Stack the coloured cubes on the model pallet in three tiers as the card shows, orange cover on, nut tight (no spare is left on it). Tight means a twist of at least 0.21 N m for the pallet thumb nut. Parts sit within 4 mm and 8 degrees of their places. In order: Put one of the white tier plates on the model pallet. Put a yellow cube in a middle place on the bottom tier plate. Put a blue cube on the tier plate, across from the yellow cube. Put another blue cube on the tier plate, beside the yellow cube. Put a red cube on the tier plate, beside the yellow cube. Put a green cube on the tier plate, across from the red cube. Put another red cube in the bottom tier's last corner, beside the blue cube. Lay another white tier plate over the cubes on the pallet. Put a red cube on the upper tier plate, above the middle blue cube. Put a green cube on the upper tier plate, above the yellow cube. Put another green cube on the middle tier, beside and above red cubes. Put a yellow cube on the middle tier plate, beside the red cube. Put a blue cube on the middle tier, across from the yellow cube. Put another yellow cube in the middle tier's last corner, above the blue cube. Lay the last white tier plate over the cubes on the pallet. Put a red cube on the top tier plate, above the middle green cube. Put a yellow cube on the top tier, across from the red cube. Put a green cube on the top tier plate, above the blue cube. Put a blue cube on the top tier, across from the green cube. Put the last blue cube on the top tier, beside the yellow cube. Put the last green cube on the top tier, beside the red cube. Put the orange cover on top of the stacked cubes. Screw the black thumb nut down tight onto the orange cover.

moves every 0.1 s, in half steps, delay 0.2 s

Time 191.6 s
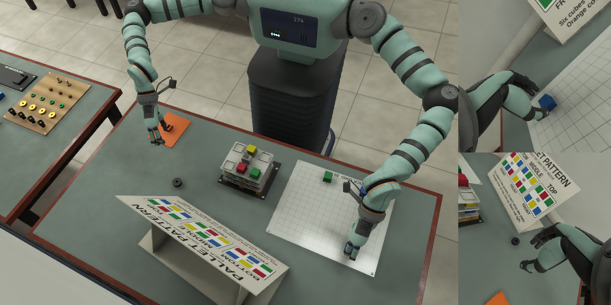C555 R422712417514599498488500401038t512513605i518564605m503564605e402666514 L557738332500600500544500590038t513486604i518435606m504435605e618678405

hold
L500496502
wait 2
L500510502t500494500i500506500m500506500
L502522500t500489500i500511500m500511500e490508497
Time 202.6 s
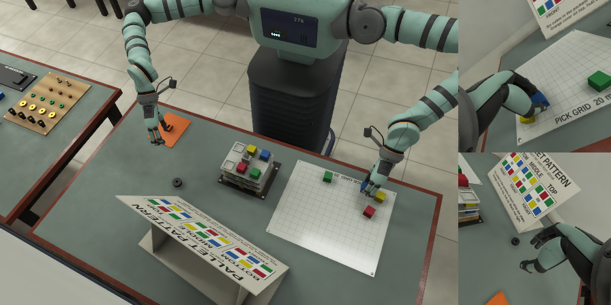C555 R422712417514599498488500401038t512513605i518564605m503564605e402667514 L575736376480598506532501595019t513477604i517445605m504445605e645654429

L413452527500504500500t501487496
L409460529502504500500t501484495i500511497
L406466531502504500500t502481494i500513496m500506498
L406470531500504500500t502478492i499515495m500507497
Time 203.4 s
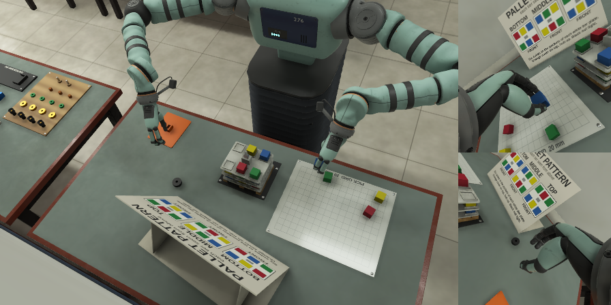C555 R422712417514599498488500401038t512513605i518564605m503564605e402667514 L538717387481598508537500593020t513477604i517445605m504445605e630665411

L404478531498504500500
L404480535500504500500
L406480535500504502500
L406480535500504502500
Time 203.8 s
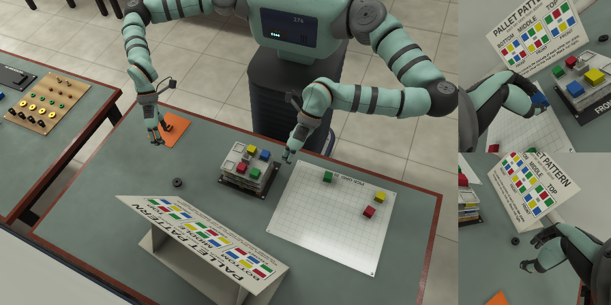C555 R422712417514599498488500401038t512513605i518564605m503564605e402667514 L516713394481598508541500591019t513477604i517445605m504445605e608671400

L410484537500504502500
L416488538500504502500
L432500537
L452512535500502502500
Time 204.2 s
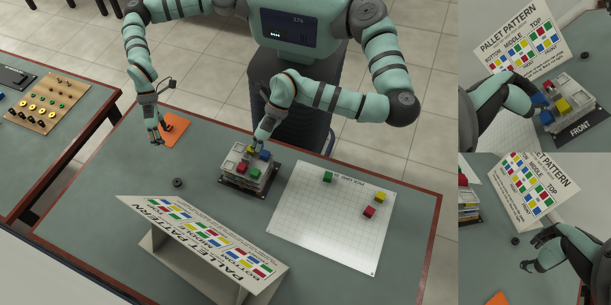C555 R422712417514599498488500401038t512513605i518564605m503564605e402667514 L495709401482598509543500590019t513477604i517445605m504445605e585672396

L472530533500504502500
L489544529
L498544520
L501532508
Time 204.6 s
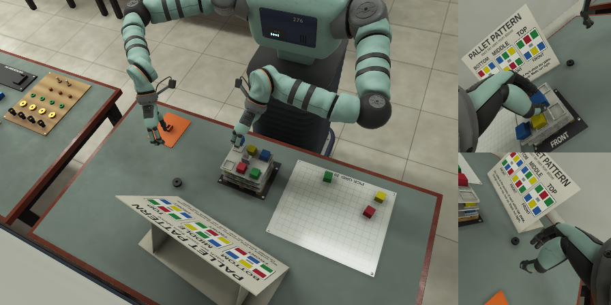C555 R422712417515599498488500401038t512513605i518564605m503564605e402666514 L482713409482598510545500589019t513477604i517445605m504445605e571675397

L502518504500502500500
hold
Lt502479493m500507498
hold
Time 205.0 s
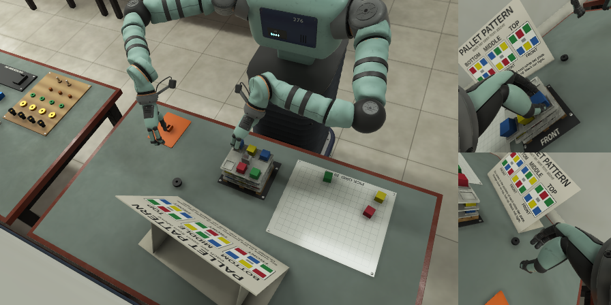C555 R422712417515599498488500401038t512513605i518564605m503564605e402667514 L482721412482598510546500589019t513477604i517445605m504445605e570680399

hold
hold
L504496498t502480494i500514496m500506498
L506496499
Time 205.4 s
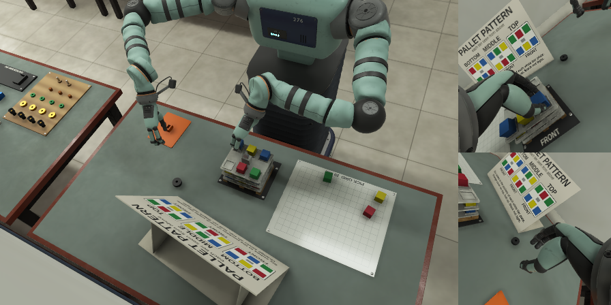C555 R422712417515599498488500401038t512513605i518564605m503564605e402667514 L482721412482598510547500589020t513477604i517445605m503445605e570680399

hold
Lt501482494i500512496
Lt501484495i500511496m500505498
Lt501485496i500510497
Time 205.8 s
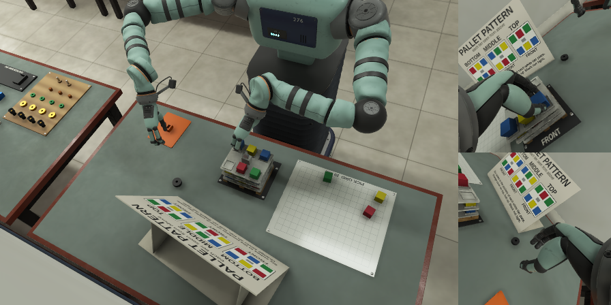C555 R422712417515599498488500401038t512513605i518564605m503564605e402667514 L482721411482598510546500589020t513477604i517445605m503445605e570680398

L500500502t501486496m500504499
L500502502502500504500t501484495m500505499
L500504500i499511497
L502506500t502483495
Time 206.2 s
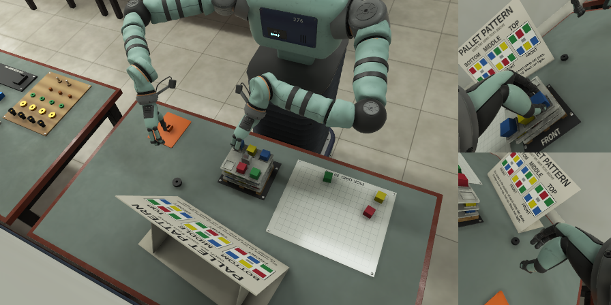C555 R422712417515599498488500401038t512513605i518564605m503564605e402667514 L482721412482598510547500589020t512478604i518445605m503445605e570680399

L502506500t502484495m501505498
L502506502
L502504502
Lt501485496i500510497
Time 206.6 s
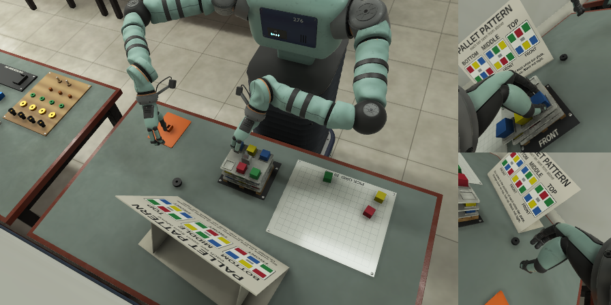C555 R422712417515599498488500401038t512513605i518564605m503564605e402667514 L481723411480597511547500588020t512477604i517445606m503444606e571682399

hold
hold
R501502508500492502500 Lt501492498i500505498m500502499
R498508518498484502500 Lt500499500i499500500m500500501
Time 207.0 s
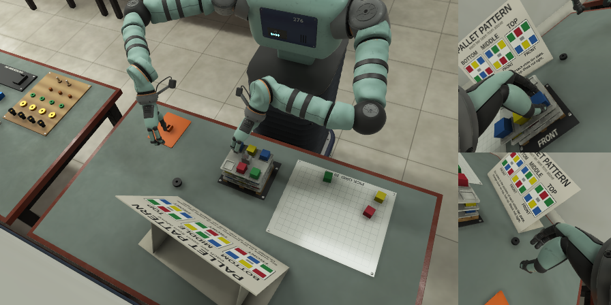C555 R422712417515599498488500401038t512513605i518564605m503564605e402667514 L481724411480597510547500589020t513477604i518445606m504445605e571683399

R497512528498476502500 Lt500501500i500499500m500499500
R496516536498470504500 Lt500501500i500498500m500498500
R494520538498468504500 L502494500t500502500i500498500m500498500
R494520538500466504500 L504488500t500502500i500497500m500497500
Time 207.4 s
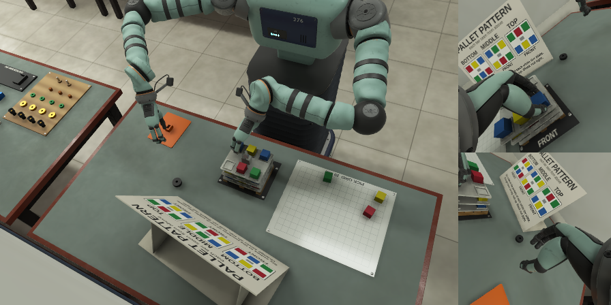C555 R421715422513599499503499400038t512513605i518564605m503564605e402667517 L481724411480597511547500589023t513479605i517444606m504443606e571683399

R494520538500466504500 L504472500t500507500i500492500m500493500
R496522538498466504500 L504458496t500506500i500493500
R494524540498464504500 L510446479502498502500
R494522540499464506500 L518442462502496504500
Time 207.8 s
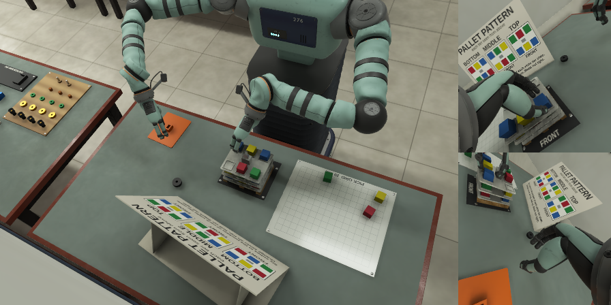C555 R419720430510599500529497404038t512513605i518564605m503564605e402669524 L482720411480597510546500589032t512483605i518438606m504438606e571681399

R494522540499464506500 L527452448502496504500
R494524540500464504500 L538470444502498504500
R494524538498464504500 L559490452502496504500
R496526538498464504500 L580508462502496504500
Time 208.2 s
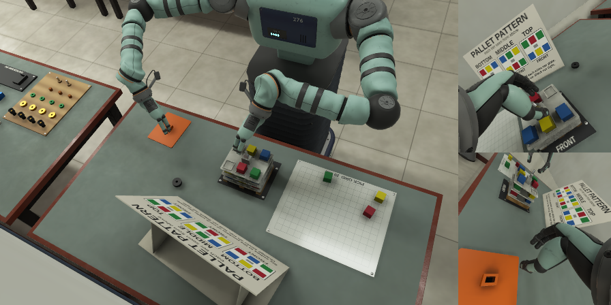C555 R417726439506600501554497416038t512513605i518564605m503564605e402671528 L486709402477597511544500590038t512486605i517435606m504435606e577674397

R496526538499464506500 L595520471502496504500
R496526536499464506500 L603528480502494504500e608504521
R495526532500468504500 L604534486502494504500
R497524526500472504500 L602536490502496504500
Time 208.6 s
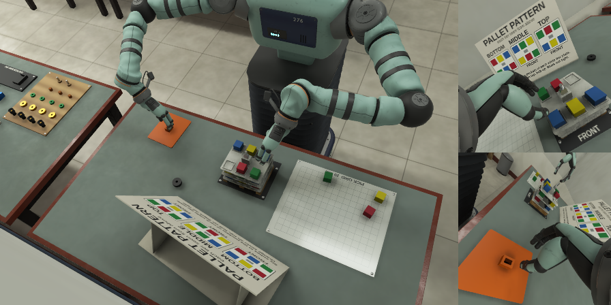C555 R415733447503600501575498434038t512513605i518564605m503564605e403674531 L504712394473596512541500591038t512486605i517435606m504435606e597675398

R498524520500480504500 L601540494504496504500
R499520512500488502500 L601540494504496504500
R501510506500494500500 L599542494502496504500
L597546496502494504500
